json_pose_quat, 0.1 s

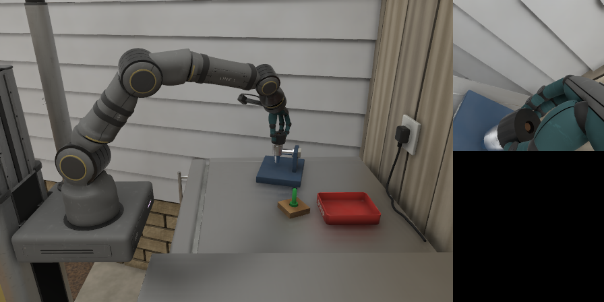R 562 208 124, 0 0 -100, 60 80 0, 35, tips 12 15 104, 18 62 105, 3 63 105. Base. Camera 423 -787 501, -2 92 -39, 100 1 -1
{"arm": {"position": [0.562, 0.208, 0.124], "rotation": [0.002, -0.315, -0.949, -0.001], "gripper": 0.035, "thumb": [0.012, 0.015, 0.104], "index": [0.018, 0.062, 0.105], "middle": [0.003, 0.063, 0.105]}, "base": [0.000, 0.000, 0.000]}

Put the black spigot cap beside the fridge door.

{"arm": {"position": [0.561, 0.208, 0.142], "gripper": 0.020, "thumb": [0.013, 0.029, 0.101], "index": [0.018, 0.054, 0.104], "middle": [0.004, 0.057, 0.104]}}
